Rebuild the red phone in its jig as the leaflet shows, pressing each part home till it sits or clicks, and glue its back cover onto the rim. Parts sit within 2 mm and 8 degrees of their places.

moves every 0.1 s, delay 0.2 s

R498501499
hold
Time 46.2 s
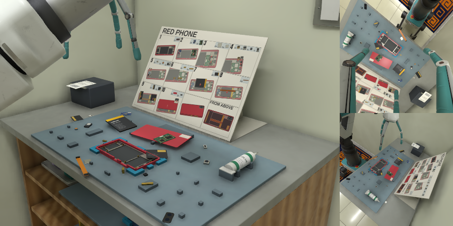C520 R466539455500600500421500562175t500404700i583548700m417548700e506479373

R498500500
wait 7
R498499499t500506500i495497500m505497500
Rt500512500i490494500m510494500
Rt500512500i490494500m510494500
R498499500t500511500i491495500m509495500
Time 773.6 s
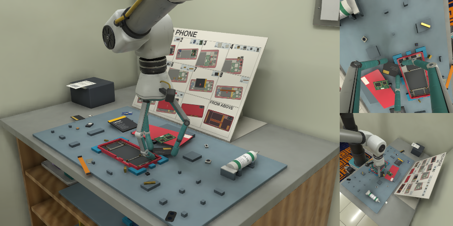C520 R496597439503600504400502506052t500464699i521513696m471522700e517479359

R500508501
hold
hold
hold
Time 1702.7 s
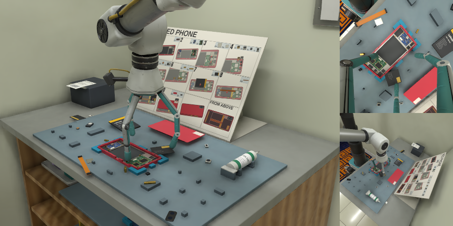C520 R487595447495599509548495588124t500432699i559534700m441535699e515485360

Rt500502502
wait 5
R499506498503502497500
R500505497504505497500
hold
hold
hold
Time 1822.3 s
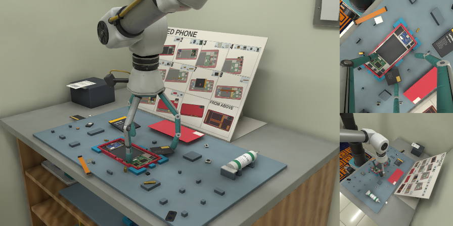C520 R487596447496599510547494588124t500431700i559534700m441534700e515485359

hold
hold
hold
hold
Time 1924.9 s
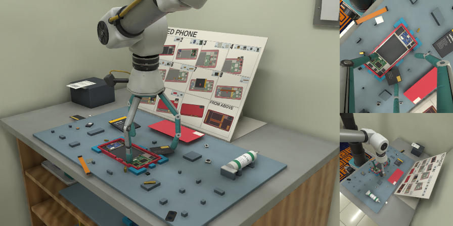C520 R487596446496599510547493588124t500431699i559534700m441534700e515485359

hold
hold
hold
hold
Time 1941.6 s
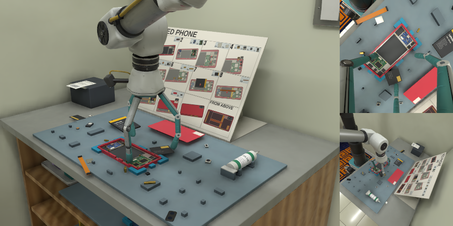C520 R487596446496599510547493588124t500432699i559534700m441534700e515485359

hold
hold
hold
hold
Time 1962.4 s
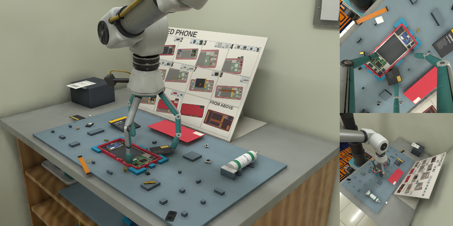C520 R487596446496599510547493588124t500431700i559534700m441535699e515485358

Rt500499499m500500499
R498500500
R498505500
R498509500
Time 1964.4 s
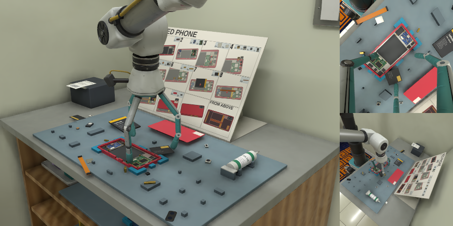C520 R487596446496599510547493588124t500431700i559534700m441534699e515485359

hold
Rt500502500
hold
hold
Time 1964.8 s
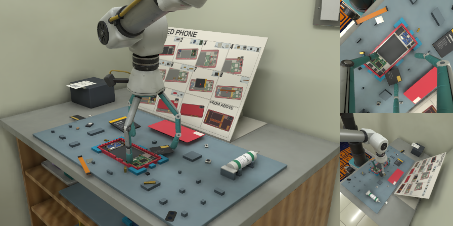C520 R487596446496599510547493588124t500431699i559534700m441534699e515485359

hold
hold
Rm500500501
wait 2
Rm501500500
R499503499
R500498498502503499500
R501494497502505499500
R501493497502505499500
Rt500499500
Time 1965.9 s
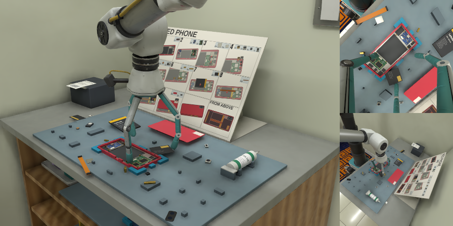C520 R487595446496599511548492587123t500432700i559534700m441535700e515485358

hold
hold
R499505500
R498509500
R497510501499497500500
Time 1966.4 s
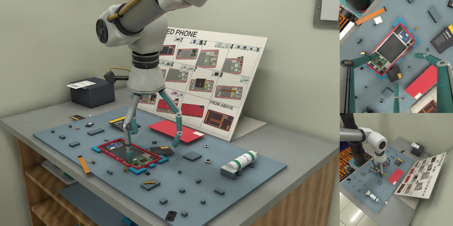C520 R488594446497599512551491585123t500432700i559534700m441535700e515484356

R496507502499495500500
R496505501500495500500
hold
hold
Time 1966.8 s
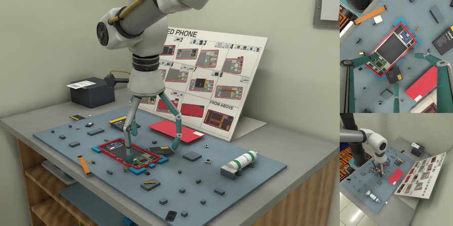C520 R488596446497599511549492587124t500432699i559534700m441535700e515485358

hold
hold
hold
hold
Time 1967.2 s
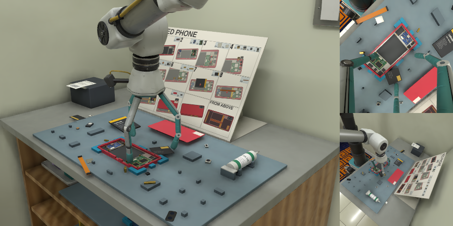C520 R487596446496599511547493588124t500432699i559534700m441535700e515485358

hold
hold
Rt500499501
hold
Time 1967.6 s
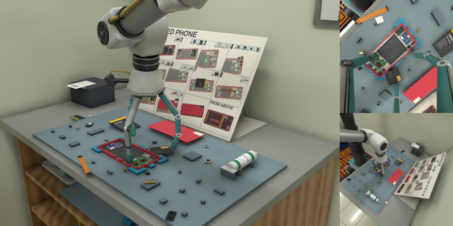C520 R487596446496599510547493588124t500432699i559534700m441535700e515485358

hold
hold
hold
Rt500499500
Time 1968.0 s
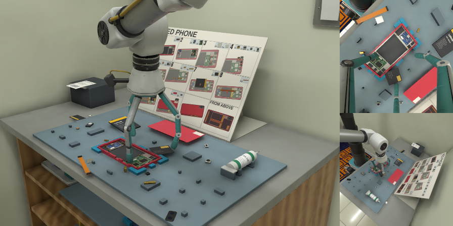C520 R487596446496599510547493588124t500432700i559534700m441535700e515485358

hold
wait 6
R500499498501503499500
R501494497502506498500
R501493497
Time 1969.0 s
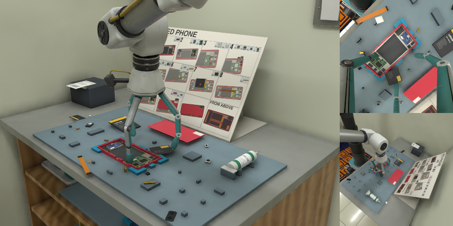C520 R487596446496599510547493588124t500432700i559534700m441535700e515485358

Rt500501500
hold
R498501500
R498505500
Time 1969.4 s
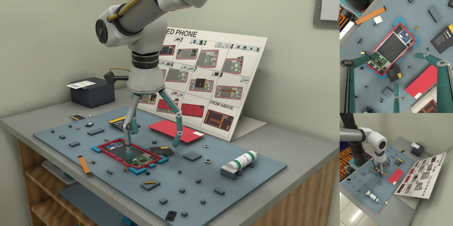C520 R488594445498599512551491585124t500431700i559534700m441535700e515485356

R498509499499500501500
R498509499
hold
R499503500
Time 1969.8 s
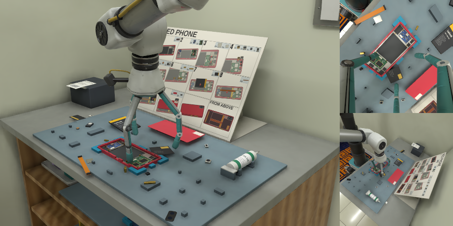C520 R488595446497599512551491585124t500432700i559534700m441535700e515485356

hold
hold
R497503500501497499500
R496504501501495499500
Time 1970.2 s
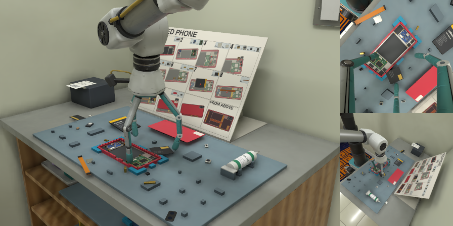C520 R488596446496599511551493586124t500431700i559534700m441535700e515485357

R496504501501495499500
hold
hold
Rt500501500
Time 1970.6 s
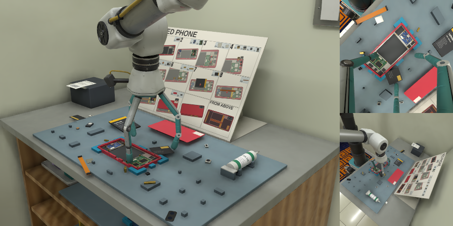C520 R487596446496599510547493588124t500431699i559534700m441535700e515485358

hold
hold
hold
hold
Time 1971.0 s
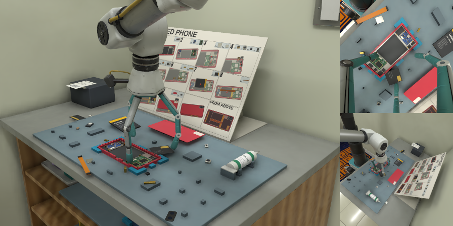C520 R487596446496599510547493588124t500431699i559534700m441535700e515485358

hold
hold
hold
hold
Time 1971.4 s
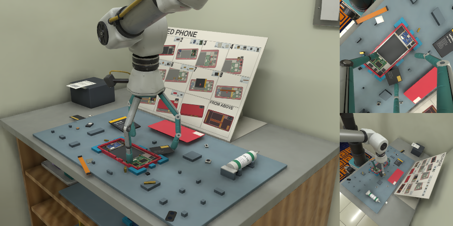C520 R487596446496599510547493588124t500431699i559534700m441535700e515485358

Rt500501501
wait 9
R500499498502503499500
R501494497502505499500
R501493497502505499500t500502500
Rt500501500
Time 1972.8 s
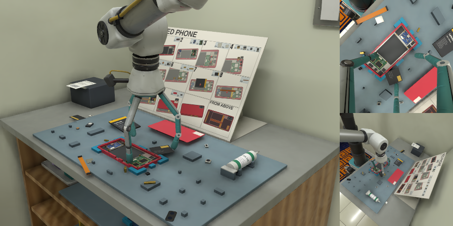C520 R488595446496599510548493587124t500432700i559534700m441535700e515485358

Rt500499500
hold
R498505500e500499505
R498509500
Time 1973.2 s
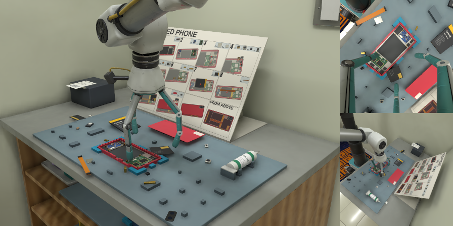C520 R488594445497599512551491585123t500432700i559534700m441535700e515485356

R497510501500497500500
R497507502500495500500
R496505501500495500500
Rt500501500
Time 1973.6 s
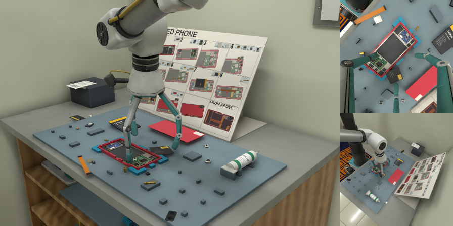C520 R488595446497599512550492586124t500431700i559534700m441535700e515485357

hold
R499504499
hold
hold
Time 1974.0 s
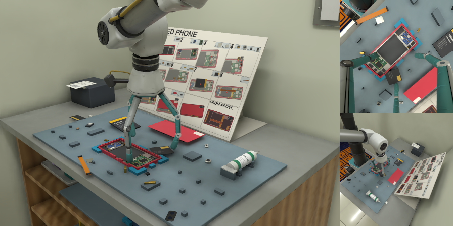C520 R487596446496599510547493588124t500432699i559534700m441535700e515485358

hold
hold
hold
hold
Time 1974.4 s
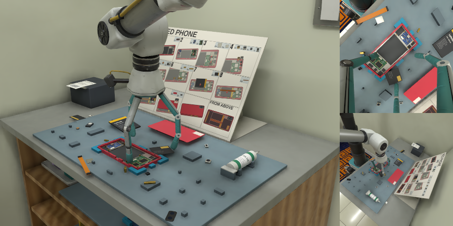C520 R487596446496599510547493588124t500431699i559534700m441535700e515485358

hold
hold
hold
Rt500501501
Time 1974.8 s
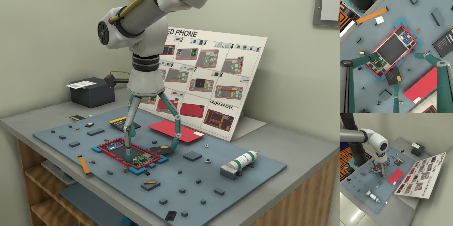C520 R487596446496599510547493588124t500431699i559534700m441535700e515485358

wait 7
R499503499m500499500
R500499498502503499500m500499499
R501494497502506498500
R501493497
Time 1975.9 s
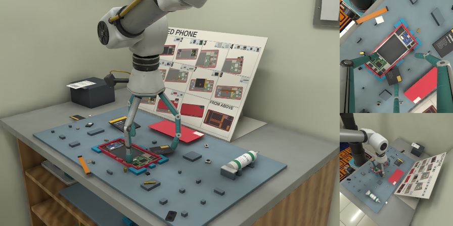C520 R487596446496599510547493588124t500431700i559534700m441535700e515484358

hold
Rm500500501
Rt500499500
hold
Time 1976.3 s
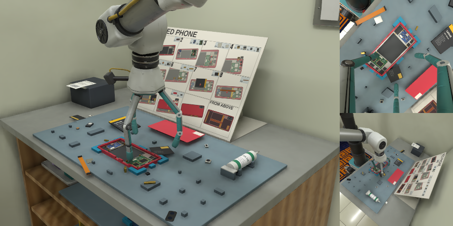C520 R488594445498599512551491585123t500432700i559534700m441534699e515484356

hold
Rt500500499
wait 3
R498503500
R499507500
R498510500499499501500
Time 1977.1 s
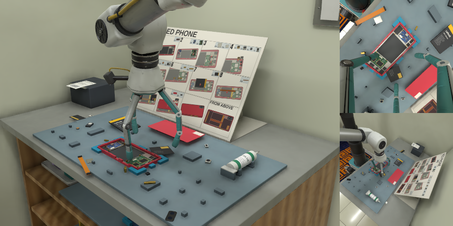C520 R488594446498599512551491585123t500432699i559534700m441534700e515484356

R497509501499496501500
R496505501500494500500
R496504501
Rt500500501
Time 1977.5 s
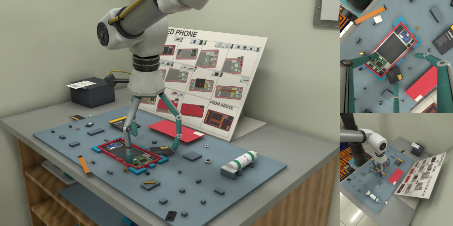C520 R488596446496599511549492587124t500431699i559534700m441534700e515485357

hold
hold
hold
hold
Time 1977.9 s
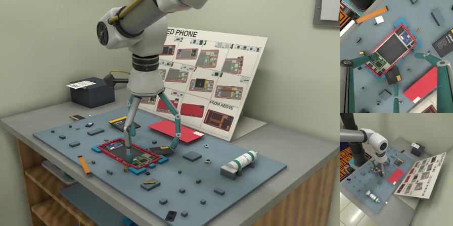C520 R487596446496599511547492588124t500431699i559534700m441534700e515485358

hold
hold
Rt500500501
hold
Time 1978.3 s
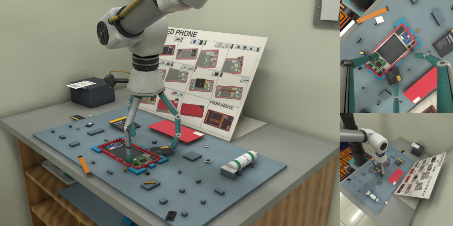C520 R487596446496599511547493588124t500431699i559534700m441534700e515485358

hold
hold
hold
hold
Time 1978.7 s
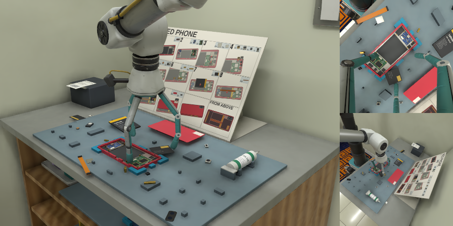C520 R487596446496599510547493588124t500432700i559534700m441534700e515485358

hold
hold
Rt500501500
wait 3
Rm500501500
R499501498501502499500
R501496497502505499500
R501493497502506499500
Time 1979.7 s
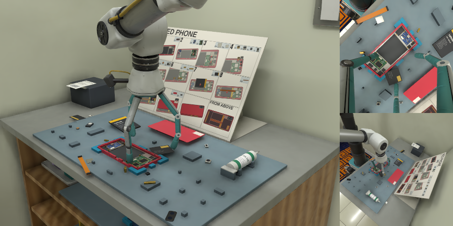C520 R487596446496599510547493588124t500432700i559534700m441534700e515485358

hold
Rt500499500
hold
R499502500
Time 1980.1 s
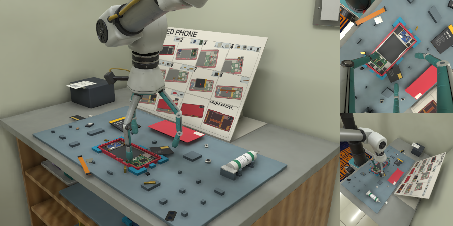C520 R488594445497599512551491585123t500432700i559534700m441535700e515484356

R499507500
R498509500499499500500
R496509501499496500500
R496505502500494500500
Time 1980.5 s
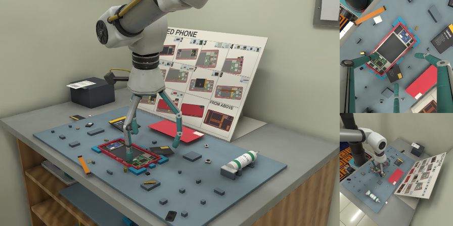C520 R488595446497599512551491585124t500432700i559534700m441535700e515485356

hold
hold
Rt500501500
hold
